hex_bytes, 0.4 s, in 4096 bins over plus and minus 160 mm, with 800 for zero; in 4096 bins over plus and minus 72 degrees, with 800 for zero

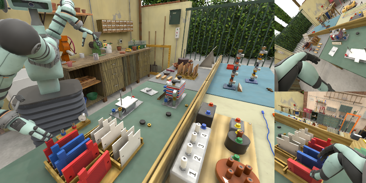R -377 366 388, 29 86 41, 82 0 -57, 38, tips 12 14 105, 18 65 105, 4 65 105. L -321 85 925, -2 100 1, -86 -1 -52, 81, tips 13 10 103, 18 -89 104, 3 -90 105. Base. Camera 537, -1 44 90, 100 3 0

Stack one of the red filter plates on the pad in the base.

7798008B27F67FC7FAA7B7FE84F8008007CC8008007BF800800800800800800800000800800800800800800800800800800800800
